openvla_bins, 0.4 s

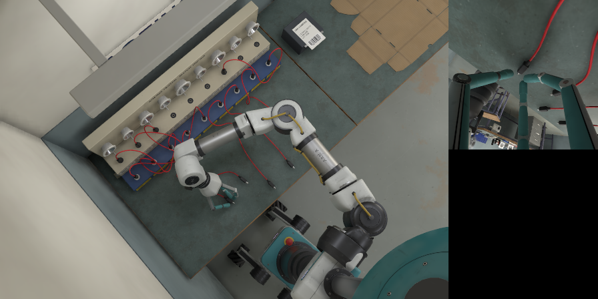R 26 184 1483, 48 39 79, 46 -88 16, 14, tips 0 -27 199, 6 4 199, -6 4 200. Base. Camera 1525, 0 -18 -98

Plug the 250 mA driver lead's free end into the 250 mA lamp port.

121 127 142 128 127 132 19 128 128 128 128 128 128 128 128 128 128 128 128
